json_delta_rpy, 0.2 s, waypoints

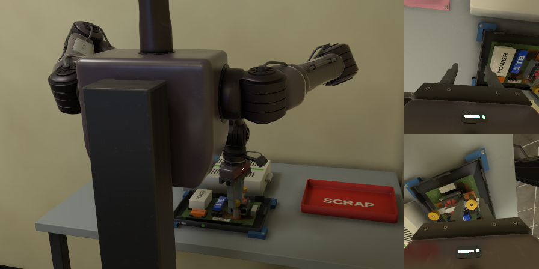R 329 -109 915, 0 0 -100, -96 27 0, 34. L 400 112 938, 0 0 -100, -1 -100 0, 64. Base. Camera -855 -374 1503, 91 28 -30, 28 -96 -3

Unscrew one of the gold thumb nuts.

{"right": {"position": {"x": -0.3, "y": 0.0, "z": -0.6}, "rotation": {"roll": 0.0, "pitch": 0.1, "yaw": -28.0}}, "left": {"position": {"x": 0.1, "y": 0.2, "z": -0.1}}, "base": {"forward": -0.1, "left": -0.1, "turn_left": 0.0}}
